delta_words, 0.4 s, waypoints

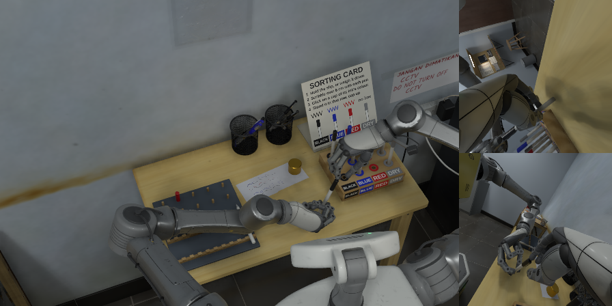R 262 1447 1105, -31 93 -17, -93 -34 -15, 17, tips 16 34 134, 25 67 135, 7 68 135, -11 43 71. L 208 1550 1071, 51 35 78, -76 -24 60, 4, tips 17 -42 133, 24 -63 135, 6 -62 134, -11 -39 65. Base. Camera 1602, -3 77 63, 100 3 0

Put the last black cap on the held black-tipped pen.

R left 9 down 14 near 2 tipaway 0 close 1t500500499i500500500m500500500r500500500 L right 0 close 4t499476489i499511495m500513494r500500500 B500500500
